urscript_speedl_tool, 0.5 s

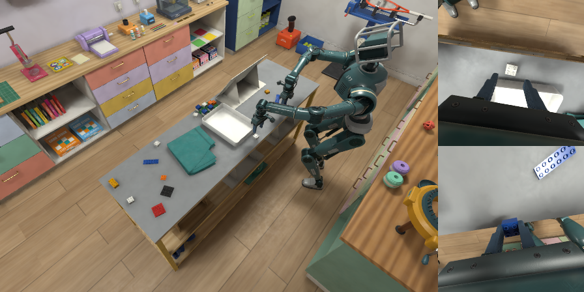R 474 1208 1300, 0 100 -1, 63 1 77, 30. L 267 1217 1071, 1 100 1, -74 1 -67, 54. Base. Camera 2114, 1 80 60, 100 -1 0

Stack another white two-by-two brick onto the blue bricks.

speedl(in_tool([0.000, 0.000, 0.000, 0.00, 0.00, 0.00]), a=5) # right
rq_move(205) # right
speedl(in_tool([-0.003, -0.002, 0.077, 0.00, 0.00, 0.00]), a=5) # left
rq_move(130) # left
set_base([0.000, 0.000, 0.000])
